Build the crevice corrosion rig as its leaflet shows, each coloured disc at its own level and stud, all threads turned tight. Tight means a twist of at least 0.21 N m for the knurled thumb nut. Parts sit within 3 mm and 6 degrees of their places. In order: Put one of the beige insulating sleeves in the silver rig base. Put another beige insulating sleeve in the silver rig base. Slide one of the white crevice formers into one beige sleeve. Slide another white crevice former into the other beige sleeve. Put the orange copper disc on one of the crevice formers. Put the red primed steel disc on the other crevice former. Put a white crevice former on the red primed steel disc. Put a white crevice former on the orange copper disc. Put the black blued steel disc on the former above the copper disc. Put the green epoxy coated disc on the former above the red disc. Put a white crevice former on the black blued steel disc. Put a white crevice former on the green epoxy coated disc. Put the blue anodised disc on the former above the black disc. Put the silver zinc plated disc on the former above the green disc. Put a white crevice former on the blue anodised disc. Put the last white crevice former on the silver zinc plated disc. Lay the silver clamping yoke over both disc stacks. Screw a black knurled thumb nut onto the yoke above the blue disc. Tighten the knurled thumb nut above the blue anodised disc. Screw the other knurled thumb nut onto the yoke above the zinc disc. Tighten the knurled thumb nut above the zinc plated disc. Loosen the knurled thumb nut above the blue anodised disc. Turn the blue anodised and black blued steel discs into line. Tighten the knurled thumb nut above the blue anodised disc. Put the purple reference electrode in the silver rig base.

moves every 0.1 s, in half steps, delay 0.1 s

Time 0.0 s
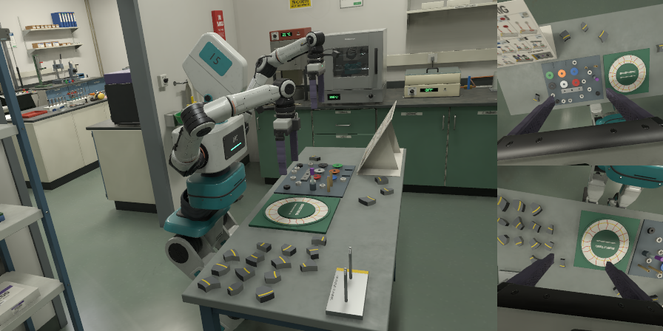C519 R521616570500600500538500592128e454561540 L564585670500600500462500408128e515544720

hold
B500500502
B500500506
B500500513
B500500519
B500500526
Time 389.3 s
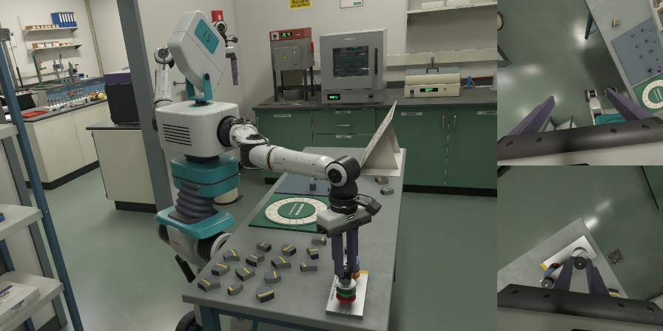C519 R542650461500600500407500464029e494584518 L464564749500600500572500431128e400523721

R501502503500614500500
R501502503500612500500
R502502501500612500500
R502502501500614500500
R502502501500614500500
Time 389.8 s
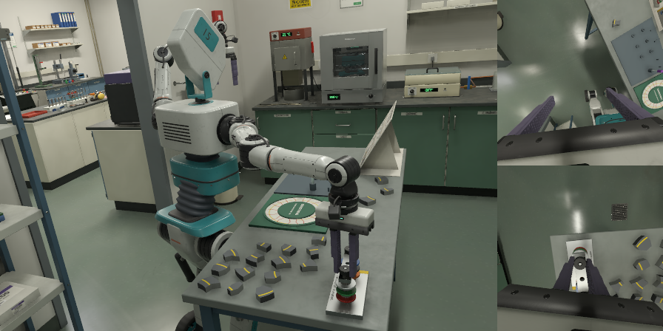C519 R542650461500600500425500566029e493584518 L464564749500600500572500431128e399522721

R502502501500612500500
R502502501500612500500e502504501
R502502501500614500500
R502502501500608500510
R502502501500578500500
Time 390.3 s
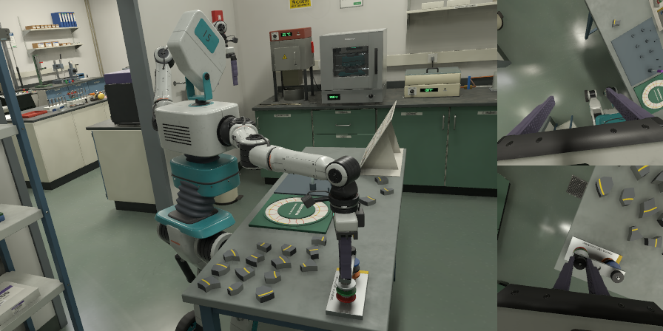C519 R542650461500600500532500595029e494583518 L464564749500600500572500431128e400523721

R502502501500544500500
R502500501500518500500
R500500500
hold
hold
hold
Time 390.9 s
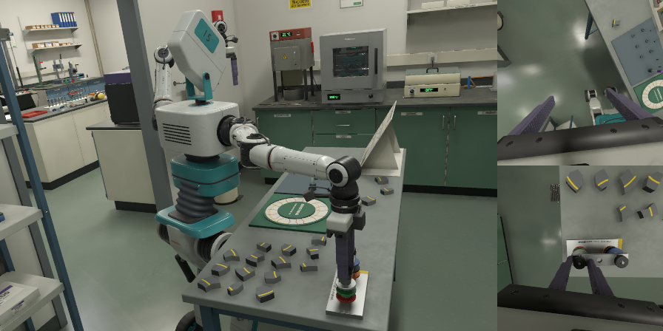C519 R543650461500600500550500586039e494583518 L465564749500600500572500431128e400523721

hold
R498500499500452500500
R500500500500404500500
R500500500500388500500e498508499
R500500500500386500500
R500500500500386500500
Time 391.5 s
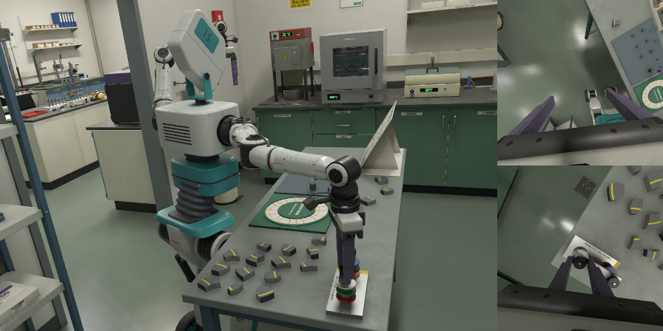C519 R543650461500600500473500596039e494584518 L465564749500600500572500431128e400523721

R498500499500388500500
R500500500500388500500
R501500498500386500500
R502500501500386500500
R500500500500388500500e498508499
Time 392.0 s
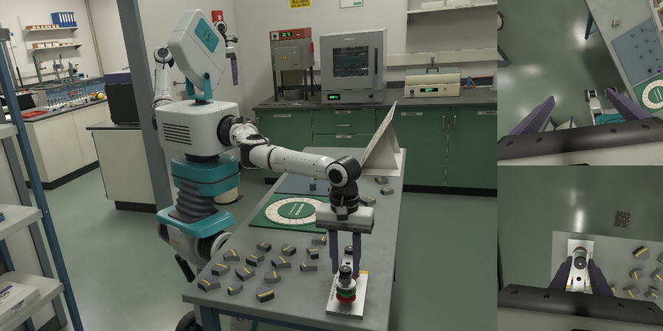C519 R543650461500600500402500521039e494583518 L465564749500600500572500431128e400523721

R498500499500388500500
R500500500500386500500
R500500500500386500500
R500500500500388500500
R500500500500388500500
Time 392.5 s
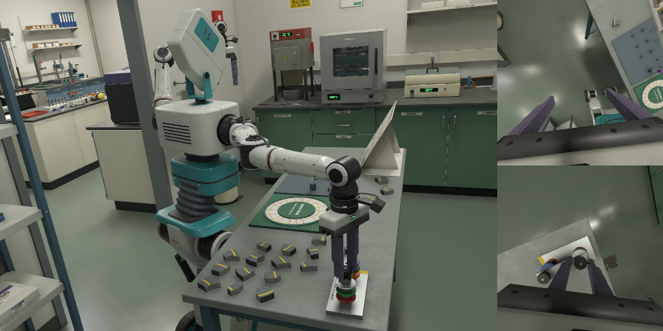C519 R543650461500600500427500431039e493584518 L465564749500600500572500431128e399522721

R500500500500386500500
R501500498500386500500e502504501
R501500498500388500500
R500500500502388501500
R500500500502386501500
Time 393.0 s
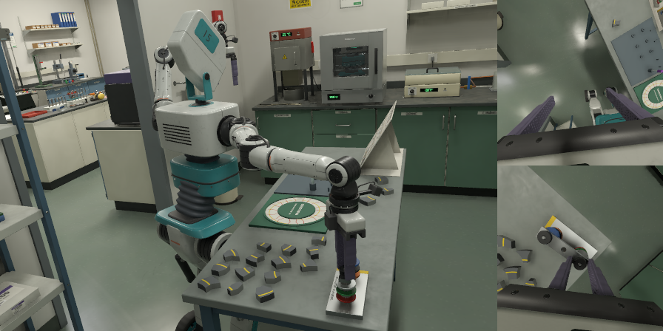C519 R543650461500600500537500407039e494584518 L465564749500600500572500431128e400523721

R500500500500386500500
R500500500500386500500
R499500502500386500500e496508499
R500500500500388500500
R500500500500388500500
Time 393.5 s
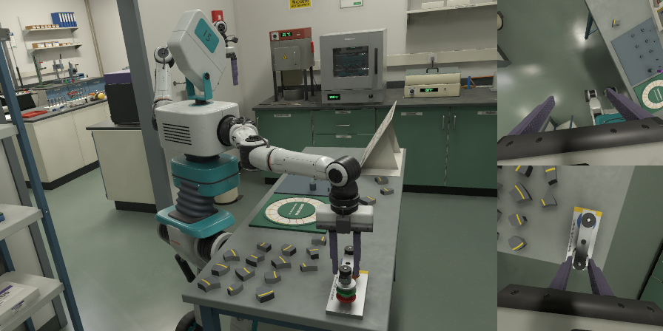C519 R543650461500600500599500490039e493585518 L465564749500600500572500431128e400523721

R500500500500392500480
R500500500500422500500
R500500500500458500500
R500500500499482502500
hold
